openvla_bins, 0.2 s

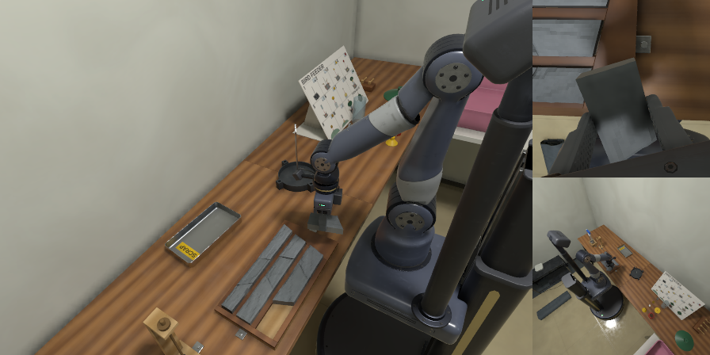R 171 123 996, 8 79 60, 28 -60 75, 52. Base. Camera 866, -10 -76 -64

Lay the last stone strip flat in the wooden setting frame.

115 142 115 124 107 109 97 128 128 128
